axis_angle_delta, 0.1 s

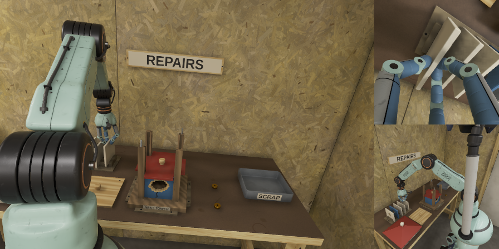R 573 136 122, 2 -3 -100, 1 100 -3, 3, tips 0 -17 146, 6 3 146, -5 3 146. Base. Camera -339 -224 610, 93 -1 -37, 3 -100 9

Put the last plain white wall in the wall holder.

position: 0.0 0.0 -1.1; rotation: -0.05 -0.99 -0.12 0.1; gripper: 0.5; thumb: 0.0 1.4 -0.7; index: -1.8 -1.0 -1.4; middle: 1.9 -1.1 -1.4
